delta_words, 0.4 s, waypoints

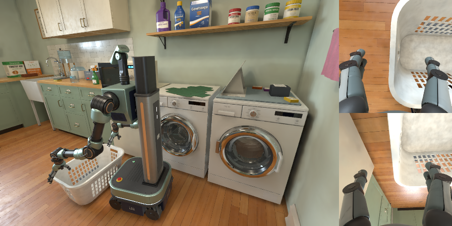R -622 858 1464, -30 94 16, -47 0 -88, 126, tips 0 -73 146, 12 72 147, -12 72 147. L -883 858 978, -30 94 16, 47 0 88, 126, tips 0 76 145, 12 -74 147, -12 -74 147. Base. Camera 1195, -1 35 94, 100 3 0

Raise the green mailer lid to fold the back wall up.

R up 4t500498499i500502499m500502499 L up 4t500500500i500500500 B500500500
